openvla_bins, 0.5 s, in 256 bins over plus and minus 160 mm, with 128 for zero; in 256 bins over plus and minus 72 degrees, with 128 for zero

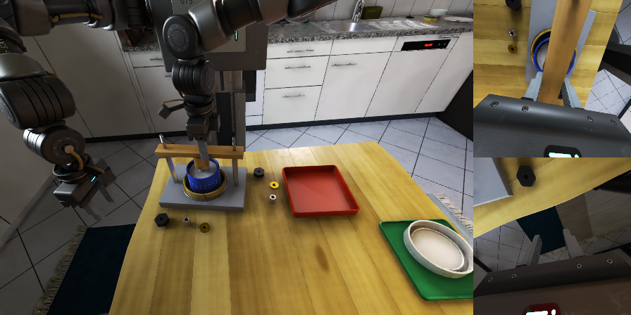R -337 126 541, 3 75 66, -10 66 -74, 44. L -86 -20 601, 3 75 66, 9 -66 75, 37. Base. Camera 1324, -3 -75 -66

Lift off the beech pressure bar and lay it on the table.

128 128 128 128 128 128 102 127 110 112 128 128 128 58 128 128 128
